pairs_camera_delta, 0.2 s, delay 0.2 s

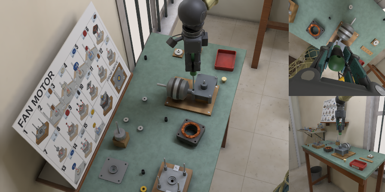R 168 -117 1343, 10 59 80, 4 -80 59, 31. Camera 1278, -9 -59 -80

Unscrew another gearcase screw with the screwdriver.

position x=+1 y=-1 z=+2 rotation rx=+4.8 ry=+27.6 rz=+37.6 grip=-11
